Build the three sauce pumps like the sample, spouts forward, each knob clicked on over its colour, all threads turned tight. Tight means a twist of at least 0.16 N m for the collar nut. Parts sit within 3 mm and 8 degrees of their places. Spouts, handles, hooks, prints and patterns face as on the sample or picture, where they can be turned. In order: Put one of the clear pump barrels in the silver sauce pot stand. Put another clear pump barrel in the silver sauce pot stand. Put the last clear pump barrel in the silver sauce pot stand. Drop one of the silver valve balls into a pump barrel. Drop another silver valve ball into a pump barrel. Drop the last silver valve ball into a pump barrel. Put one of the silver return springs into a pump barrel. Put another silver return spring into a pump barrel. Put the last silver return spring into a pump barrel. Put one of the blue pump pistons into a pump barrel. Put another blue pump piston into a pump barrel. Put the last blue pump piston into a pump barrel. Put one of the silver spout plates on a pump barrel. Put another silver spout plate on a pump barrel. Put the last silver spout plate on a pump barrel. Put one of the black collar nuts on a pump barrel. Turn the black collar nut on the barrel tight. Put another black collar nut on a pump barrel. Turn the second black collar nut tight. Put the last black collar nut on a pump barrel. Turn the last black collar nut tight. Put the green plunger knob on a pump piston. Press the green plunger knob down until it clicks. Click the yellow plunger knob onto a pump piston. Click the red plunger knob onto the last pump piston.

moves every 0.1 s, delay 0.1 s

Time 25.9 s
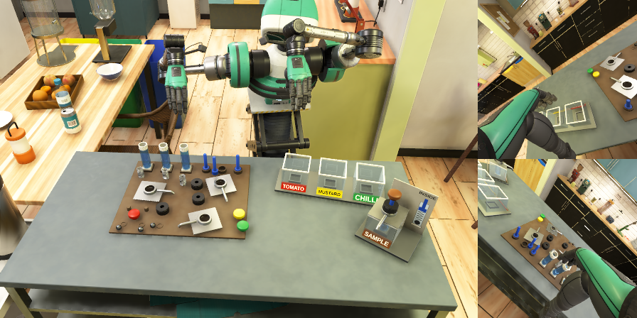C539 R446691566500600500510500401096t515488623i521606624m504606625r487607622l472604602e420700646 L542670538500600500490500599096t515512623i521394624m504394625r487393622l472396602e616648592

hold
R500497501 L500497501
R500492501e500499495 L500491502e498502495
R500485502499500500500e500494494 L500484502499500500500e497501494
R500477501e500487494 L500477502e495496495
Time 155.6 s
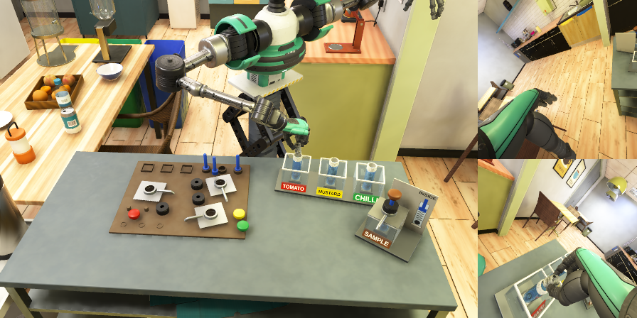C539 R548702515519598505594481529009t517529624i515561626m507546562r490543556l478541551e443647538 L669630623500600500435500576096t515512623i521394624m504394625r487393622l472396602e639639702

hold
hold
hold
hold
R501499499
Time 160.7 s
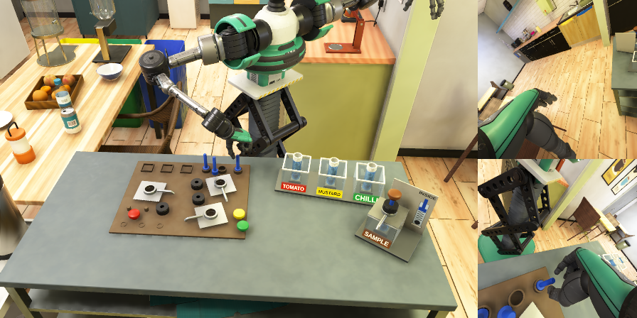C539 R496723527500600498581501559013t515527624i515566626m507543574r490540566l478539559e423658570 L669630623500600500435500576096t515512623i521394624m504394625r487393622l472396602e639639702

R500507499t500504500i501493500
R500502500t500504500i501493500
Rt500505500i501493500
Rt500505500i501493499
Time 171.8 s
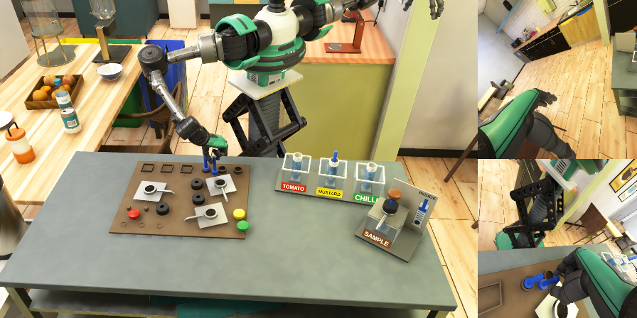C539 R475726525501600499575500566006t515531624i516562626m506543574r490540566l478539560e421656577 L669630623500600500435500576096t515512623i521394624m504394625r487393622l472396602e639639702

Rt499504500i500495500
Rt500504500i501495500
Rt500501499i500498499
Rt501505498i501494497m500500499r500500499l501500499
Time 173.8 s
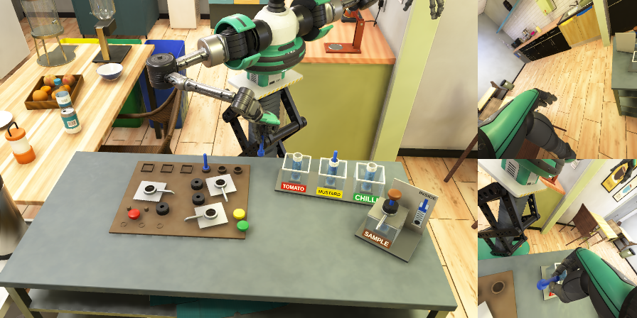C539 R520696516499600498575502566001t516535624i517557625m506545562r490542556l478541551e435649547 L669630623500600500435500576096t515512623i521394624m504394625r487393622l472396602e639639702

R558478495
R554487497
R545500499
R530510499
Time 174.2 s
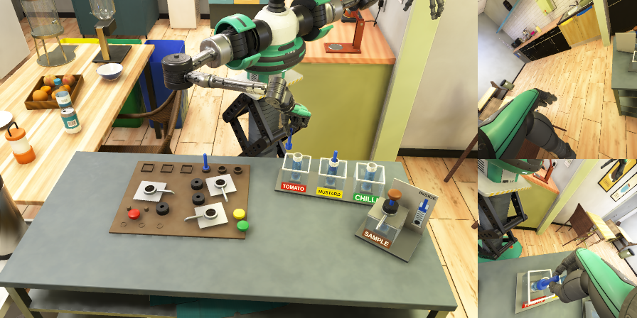C539 R543688515499600498575502566001t516535624i517557625m506545562r490542556l478542551e450643532 L669630623500600500435500576096t515512623i521394624m504394625r487393622l472396602e639639702

R514516499
R503515499
R499510500
hold
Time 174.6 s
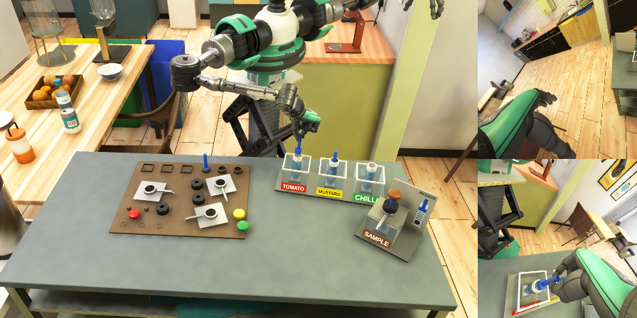C539 R549694515500600498575501566001t516535624i517557625m506545562r490542556l478542551e457642528 L669630623500600500435500576096t515512623i521394624m504394625r487393622l472396602e639639702

hold
hold
R500500500
hold
hold
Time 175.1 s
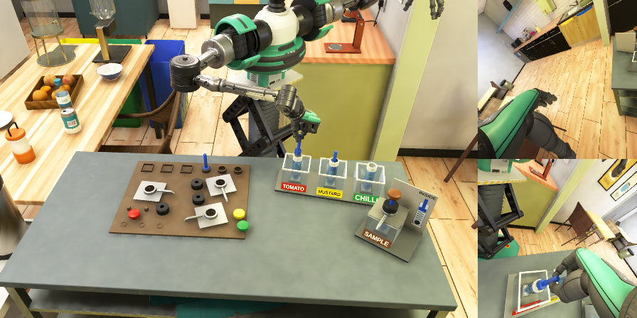C539 R549694515500600498575501566001t516535624i517557625m506545562r490542556l478542551e456642529 L669630623500600500435500576096t515512623i521394624m504394625r487393622l472396602e639639702

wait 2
R499500500500499499500
R499500500501500498500
R499502500501500498500
R499504500
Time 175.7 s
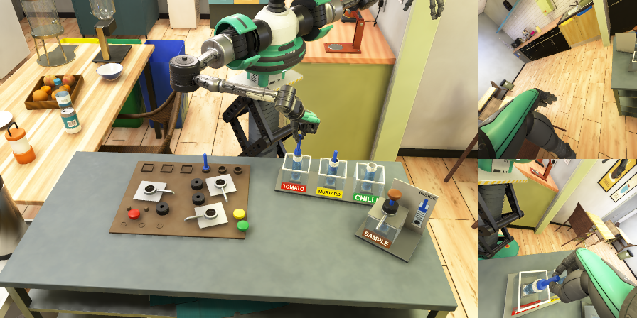C539 R549695515501600499575500566001t516535624i517557625m506545562r490542556l478542551e456643529 L669630623500600500435500576096t515512623i521394624m504394625r487393622l472396602e639639702

R499506500e500499499
R500506500e500497499
R501505500
R500506500
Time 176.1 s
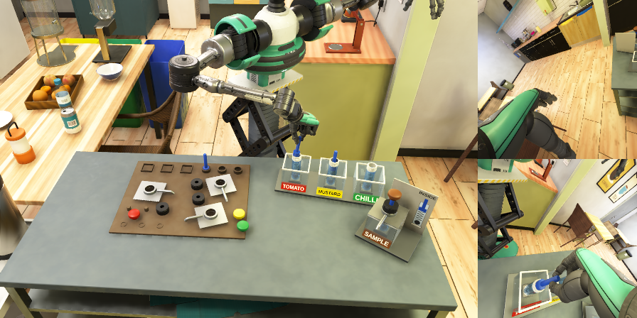C539 R549696515502600499575499567001t516535624i517557625m506545562r490542556l478542551e456642529 L669630623500600500435500576096t515512623i521394624m504394625r487393622l472396602e639639702

R499508500
R499509500
R499509500
R499510500
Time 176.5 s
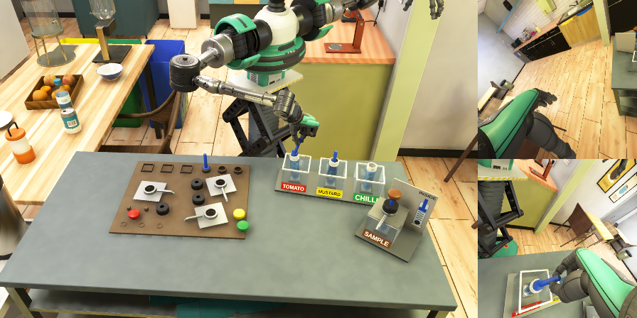C539 R549698515502600499575499566001t516535624i517557625m506545562r490542556l478542551e456643529 L669630624500600500435500576096t515512623i521394624m504394625r487393622l472396602e639639702

R499511500
R499510500
R499509500
R499506500t500505499i501494498r500501500
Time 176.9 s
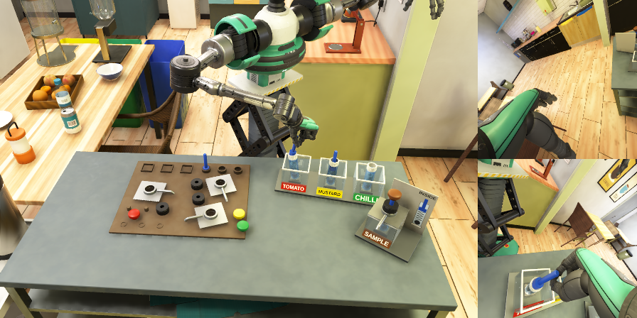C539 R549701515502600499575499567000t516540623i517551624m506545562r490542556l478542551e456643529 L669630623500600500435500576096t515512623i521394624m504394625r487393622l472396602e639639702

R500506501t499495502i499504502m500499509r500498507l501498506
Rt499499502i499501502m500499512r500498510l501498509
R500501500t499501501i499499501
Rt499504500
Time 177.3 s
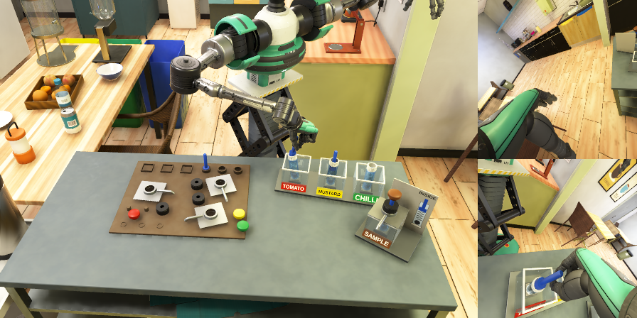C539 R549704515502600499575499566000t516538624i517553625m506544567r490541560l479540554e456644529 L669630623500600500435500576096t515512623i521394624m504394625r487393622l472396602e639639702

R500500500m500500501l500500501
Rt500505498i501494498m500500499r500500499l500500499
Rt501509497i502489497m500500497r500500497l500500497
R502500500t501504499i501495499
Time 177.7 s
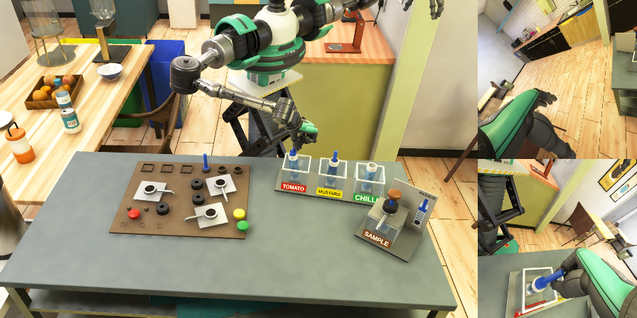C539 R549704515502600499575499567000t515540624i516552626m506544574r490540566l479539560e456644529 L669630623500600500435500576096t515512623i521394624m504394625r487393622l472396602e639639702

R504500499m500500497r500500497l501500497
R506500498m500500497r500500497
R507500498i500495498m500500497r500501498l500501498
R508501498
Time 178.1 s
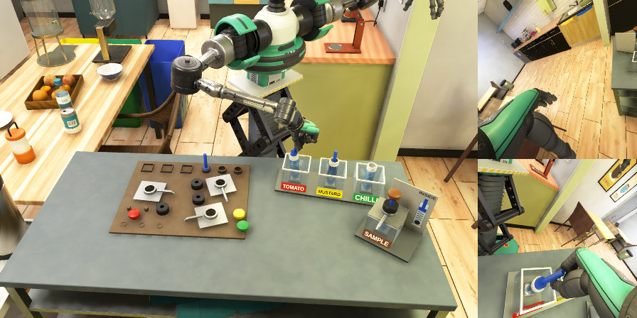C539 R550704514502600499575499567000t515540624i517551626m506544570r490540562l479539556e457644528 L669630623500600500435500576096t515512623i521394624m504394625r487393622l472396602e639639702

R507501498
R507501498i501496499
R507500498t500504498
R507500498
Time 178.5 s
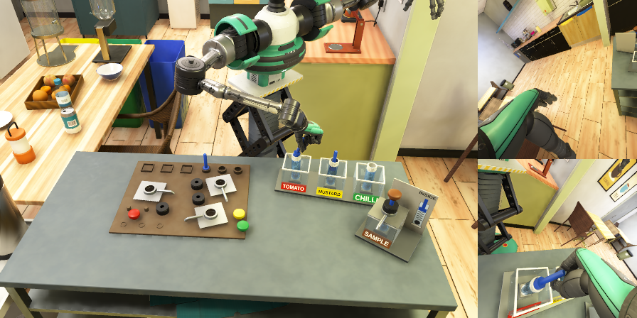C539 R553704514502600499575499567000t515540624i517551625m506544568r490541561l478540555e460643526 L669630623500600500435500576096t515512623i521394624m504394625r487393622l472396602e639639702

R506500498t501506498i501494498
R505500499t501510497i501490496m500500499r500501498l501500499
R503500499t502512496i502488495m500500497r500501497l500501498
Rt501512496
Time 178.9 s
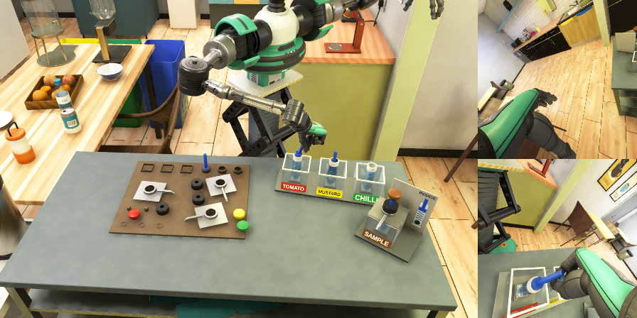C539 R556705513502600499575499567000t515540624i517550625m506544568r490541560l478540555e463643525 L669630623500600500435500576096t515512623i521394624m504394625r487393622l472396602e639639702

Ri502489496m500500497r500501497l500501498
R500500500m500501498l500500498
Rm500501498r500501498
Rt501503499i500496499m500501498l500500499
Rm500500501r500500501l501500501
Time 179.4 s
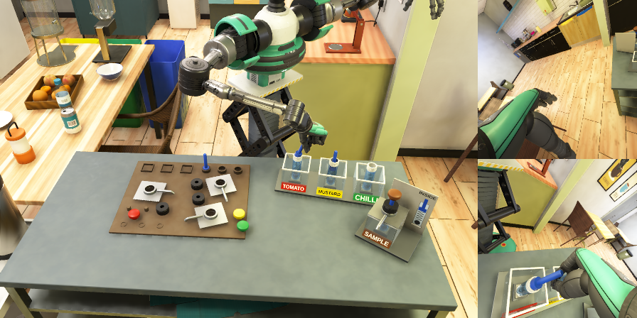C539 R556705513502600499575499567000t514540624i517550625m506545563r490543556l478541551e463643525 L669630623500600500435500576096t515512623i521394624m504394625r487393622l472396602e639639702

Ri501497499m500499503r500499502l501499502
R501499500500500502500t501502499i501498499m500499504
R501497500500500504500t500495500i499506501m500499505r500500503
R502495500500500507500t500488500i498515501m500499507r500499504l500499505
R503493501501499510500t500486500i498517500m500500506l500499505
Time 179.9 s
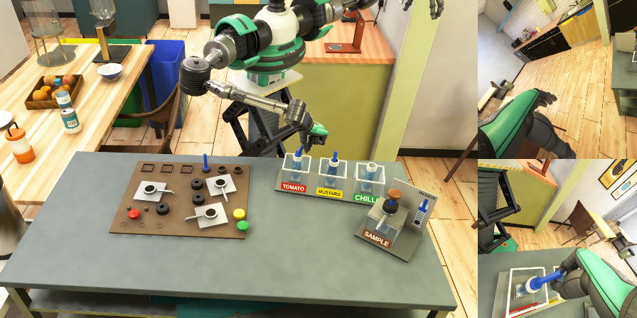C539 R556704513500600499575501566000t515539624i517552626m506544567r490542559l479540553e464643525 L669630623500600500435500576096t515512623i521394624m504394625r487393622l472396602e639639702

R502491501501499512500t500490500i499512499m500500505
R500490502500499513500r500500502l501499503
R498490502500500512500r500500502l501500502
R496492504500500510500r500500502
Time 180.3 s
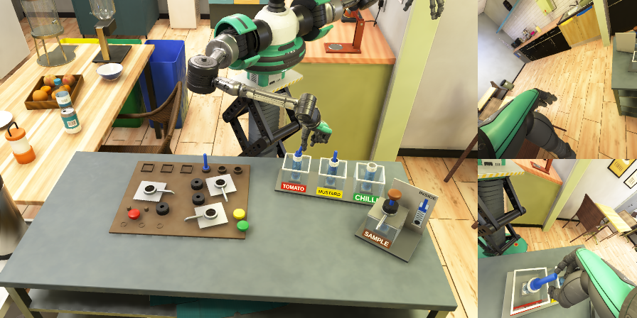C539 R556701513484599500573512567015t515526624i516568625m506543574r490541562l478539558e471640522 L669630623500600500435500576096t515512623i521394624m504394625r487393622l472396602e639639702

R495493503501500507500r500500502
R496495503501500505500t500501500
R498497502500500503500
R499499501r500499501
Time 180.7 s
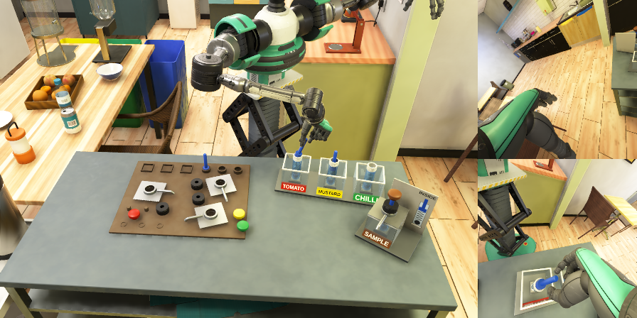C539 R554698514473596501571519567016t515525624i515568625m506543574r490541565l479539560e474638522 L669630623500600500435500576096t515512623i521394624m504394625r487393622l472396602e639639702

hold
hold
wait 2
R499499500t500504500i499497500
R498499501
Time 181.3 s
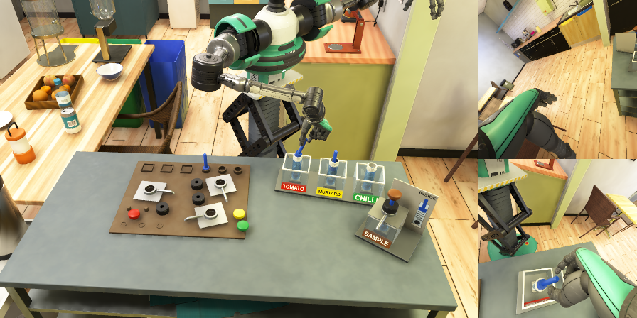C539 R554698514472596500571520567015t515526624i515568625m506543574r490540566l479539560e474638522 L669630623500600500435500576096t515512623i521394624m504394625r487393622l472396602e639639702

Ri500497500
Rt500503500i500496500
Rt500503500
Rt500503500i500496500
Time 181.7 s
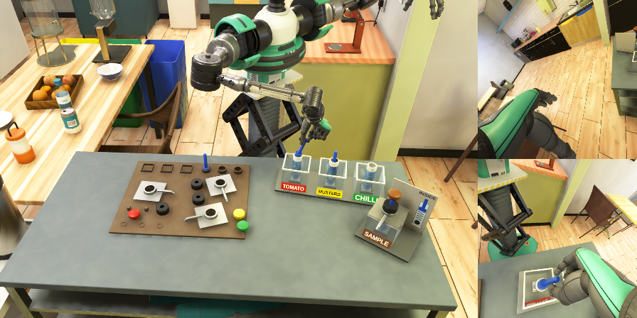C539 R553698515472596500571520567008t515531624i515564625m506543574r490540566l479539560e473638522 L669630623500600500435500576096t515512623i521394624m504394625r487393622l472396602e639639702

Rt500503500i501496500
R500500500t500503500i501496500
Rt500503500i501496500
Rt500504500i500496500
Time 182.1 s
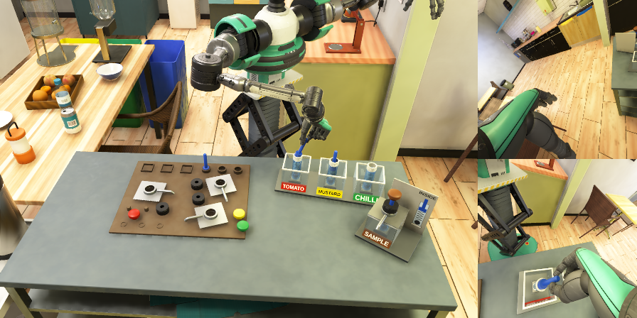C539 R553698515472596500571520567003t515534624i516560625m506543574r490540566l479539560e473638522 L669630623500600500435500576096t515512623i521394624m504394625r487393622l472396602e639639702

Rt500501500i500499500
Rt500504498i500495498m500500499r500500499l500500499
Rt501509497i501491497m500500497r500500497l500500497
Rt501511496i502489496
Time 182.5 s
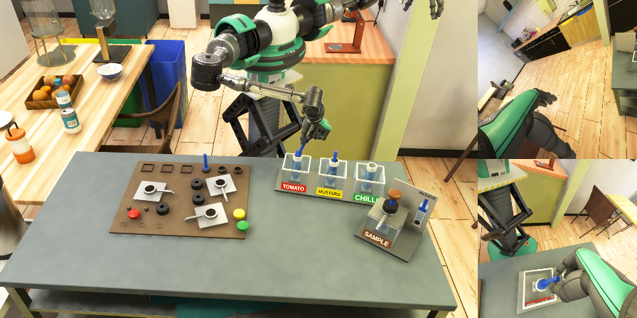C539 R553698515472596500571520567001t515535624i516558625m506543574r490540565l479539559e473638522 L669630623500600500435500576096t515512623i521394624m504394625r487393622l472396602e639639702

R500500500m500500497r500500497l501500497
Rt501511497m500500497r500500497l501501498
Rm500500497l501501498
Rm500500497r500500497l500500498
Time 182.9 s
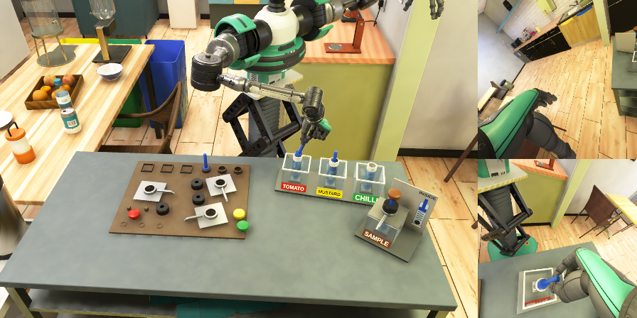C539 R553698515472596500571520567000t515535624i516557625m506543571r490540562l479540556e473638522 L669630623500600500435500576096t515512623i521394624m504394625r487393622l472396602e639639702

hold
Rm500500497r500501497l500500498
hold
Rm500500497l500501498
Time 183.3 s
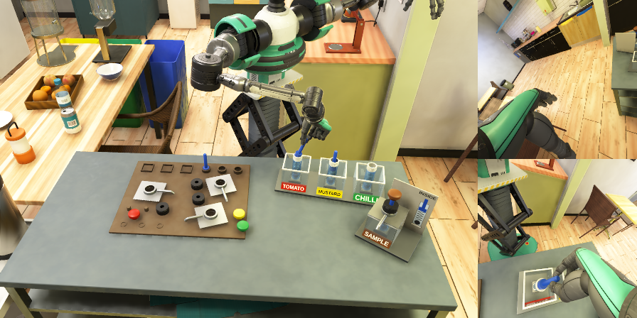C539 R554698515472596500571520567000t515536624i516558625m506544567r491540558l479540553e473638522 L669630623500600500435500576096t515512623i521394624m504394625r487393622l472396602e639639702

Rm500500497r499501498
hold
hold
R498500500500500499500m500501499r500502499l500501499
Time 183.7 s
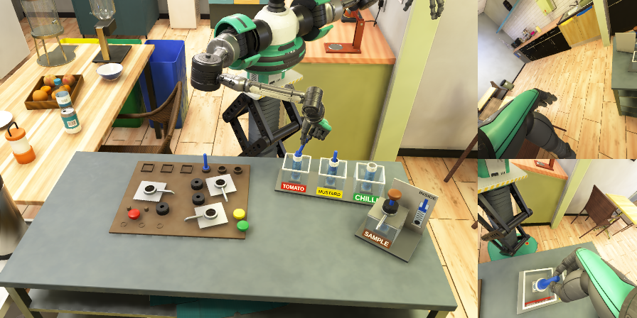C539 R554698515472596500571520567000t515536624i516558625m507544564r490541556l478541552e473638522 L669630623500600500435500576096t515512623i521394624m504394625r487393622l472396602e639639702

R496498500500500496500
R494497501500500492500
R493497501500500490500
R492498501500500490500
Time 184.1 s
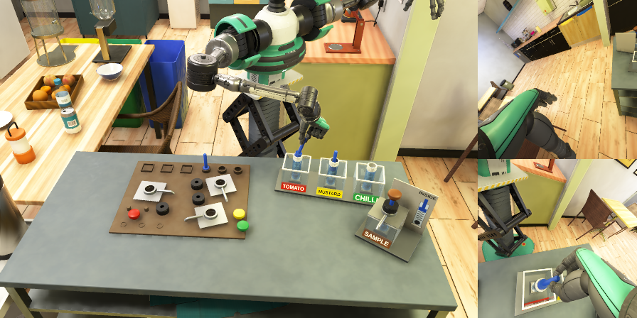C539 R552697515479598500572515567000t515536624i516558625m507545563r490543556l478542551e470639523 L669630623500600500435500576096t515512623i521394624m504394625r487393622l472396602e639639702

R492498500500500490500
R493498500500500490500
R493498500500500490500
R494499500499500491500
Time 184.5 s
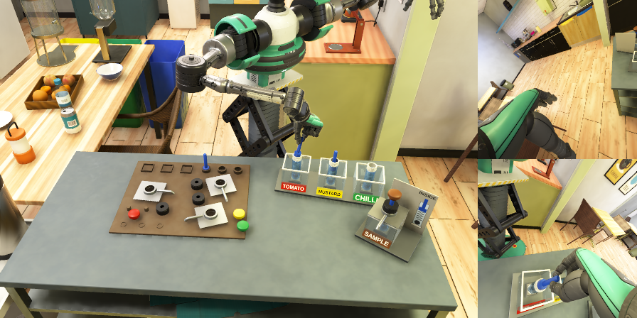C539 R550697515493600500574505567000t515536624i516558625m507545563r490543556l478542551e461641526 L669630623500600500435500576096t515512623i521394624m504394625r487393622l472396602e639639702

R496500501500500494500
R498500501
hold
R500500500500499500500
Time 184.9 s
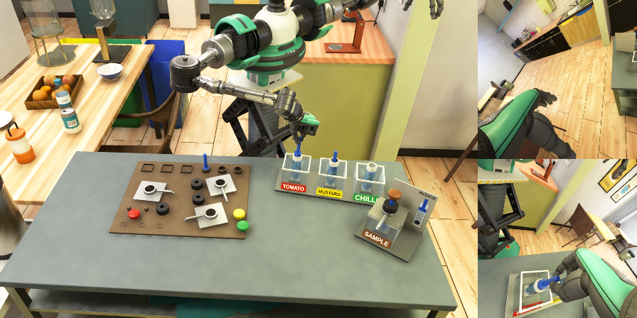C539 R548697515501600499574500567000t515536624i516558625m507545563r490543556l478542551e456643528 L669630623500600500435500576096t515512623i521394624m504394625r487393622l472396602e639639702

hold
hold
R499500500
R499500500500501499500
R499501500500501497500
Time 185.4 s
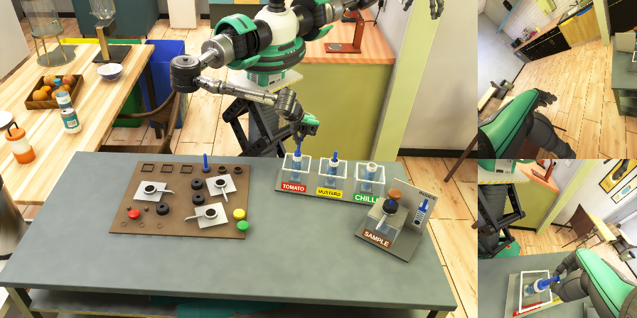C539 R548697515501600499573500568000t515536624i516558625m507545563r490543556l478542551e456643528 L669630623500600500435500576096t515512623i521394624m504394625r487393622l472396602e639639702

R499502500
R499504500
R500506500
R500508500
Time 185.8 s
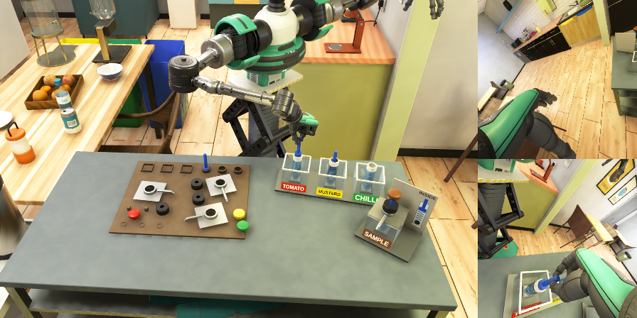C539 R548697515504600499574498567000t515536624i516558625m507545563r490543556l478542551e455643529 L669630623500600500435500576096t515512623i521394624m504394625r487393622l472396602e639639702

R500508499
R499509499
R499509500t502510497
R499509500
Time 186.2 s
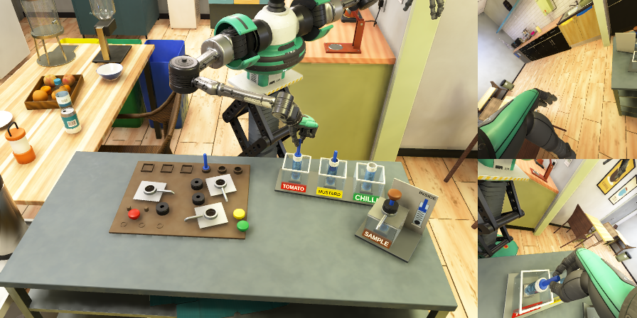C539 R548699515504600499574498567000t515536624i516558625m507545563r490543556l478542551e455644529 L669630624500600500435500576096t515512623i521394624m504394625r487393622l472396602e639639702

R500508500e501499499
R500508499e501498499
R500508499e502499499
R500509500
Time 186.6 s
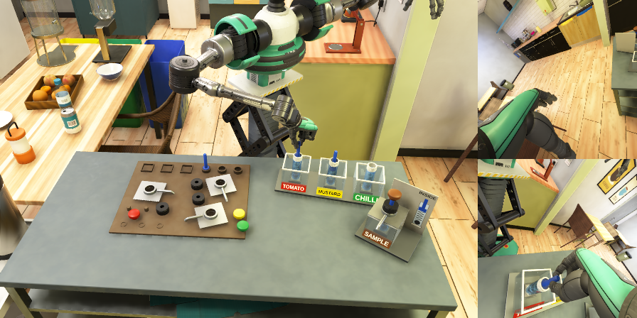C539 R548702515504600499574498567000t515536624i516558625m507545563r490543556l478542551e455644529 L669630624500600500435500576096t515512623i521394624m504394625r487393622l472396602e639639702

R500508500
R499508500
R499508500
R500508500
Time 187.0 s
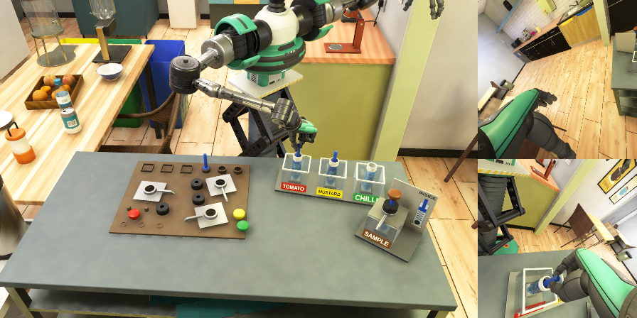C539 R548704515504600499574498567000t515536624i516558625m507545563r490543556l478542551e456644529 L669630623500600500435500576096t515512623i521394624m504394625r487393622l472396602e639639702

R500507500
hold
R499504500
hold
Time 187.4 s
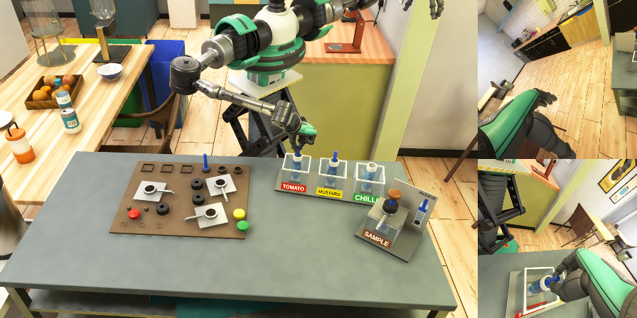C539 R548706515504600499574498567000t515536624i516558625m507545563r490543556l478542551e456644529 L669630623500600500435500576096t515512623i521394624m504394625r487393622l472396602e639639702

hold
R500502500t502509497i501491497
R500501500t501504499i501496499
Rt500499500i500501500
R500499500t500499500
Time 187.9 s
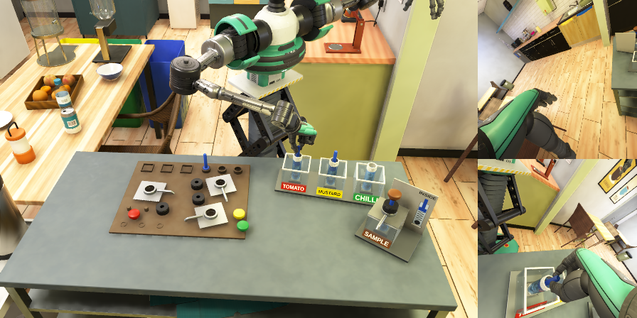C539 R548706515504600499574498567001t515536624i516558625m507545563r490543556l478542551e456644529 L669630623500600500435500576096t515512623i521394624m504394625r487393622l472396602e639639702

R500492500t500498500i500501500
R499484500t500498500i500502500
R494477500t500496500i499504500
R487475501t500491500i499509500m500499505r500498504l500498504
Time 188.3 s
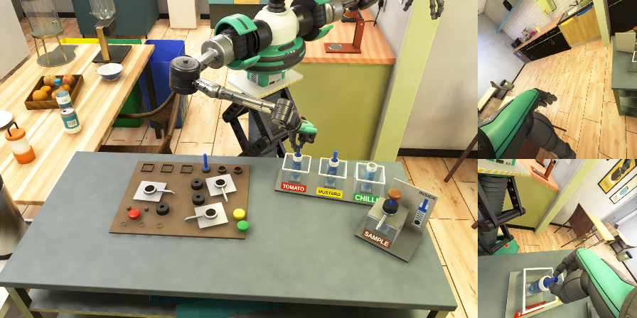C539 R548703515504600499574498567004t515533624i517560625m507545563r490543556l478542551e455644529 L669630623500600500435500576096t515512623i521394624m504394625r487393622l472396602e639639702

R471483502t500490500i499510500m500499504r500499504l500499503
R456495504m500499508r500498507l501498506
R445506506500500501500r500500504l501500503
R442511507m500500506r500500504l500500503
